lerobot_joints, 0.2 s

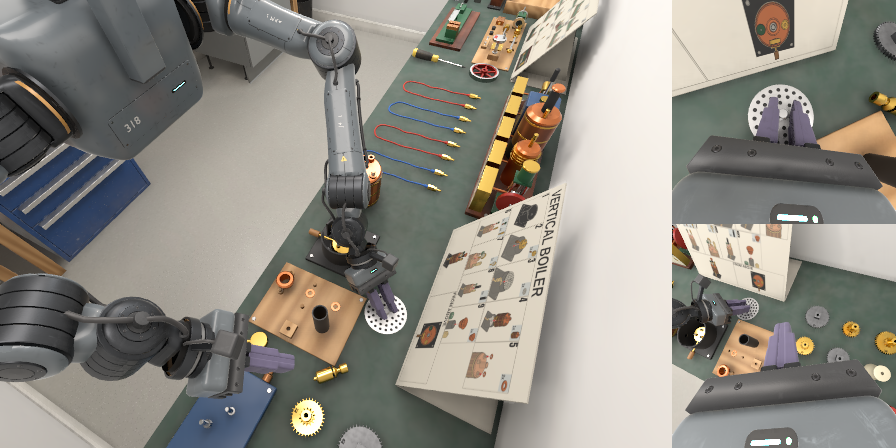R joints 111 75 -107 114 -46 -2 -80, 568 -312 258, 61 35 -71, 50 -87 1, 0. L joints 87 3 -125 70 -21 -21 -53, 656 -80 23, 61 -36 -71, -50 -87 0, 18. Torso joints 522. Base. Camera 701 -378 779, -27 50 -82, 89 45 -2
{"right_j1.pos": 110.7, "right_j2.pos": 74.9, "right_j3.pos": -107.5, "right_j4.pos": 114.2, "right_j5.pos": -45.9, "right_j6.pos": -2.1, "right_j7.pos": -80.3, "right_grip.pos": 0, "left_j1.pos": 86.6, "left_j2.pos": 2.8, "left_j3.pos": -124.7, "left_j4.pos": 70.0, "left_j5.pos": -20.6, "left_j6.pos": -20.8, "left_j7.pos": -53.4, "left_grip.pos": 20, "t1.pos": 522.5, "forward.pos": 0.0, "left.pos": 0.0, "turn_left.pos": 0.0}

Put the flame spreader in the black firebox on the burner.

{"right_j1.pos": 110.7, "right_j2.pos": 75.0, "right_j3.pos": -107.5, "right_j4.pos": 114.2, "right_j5.pos": -45.9, "right_j6.pos": -2.1, "right_j7.pos": -80.3, "right_grip.pos": 0, "left_j1.pos": 86.7, "left_j2.pos": 2.8, "left_j3.pos": -124.7, "left_j4.pos": 70.0, "left_j5.pos": -20.7, "left_j6.pos": -20.8, "left_j7.pos": -53.4, "left_grip.pos": 0, "t1.pos": 522.5, "forward.pos": -0.1, "left.pos": 0.0, "turn_left.pos": 0.0}
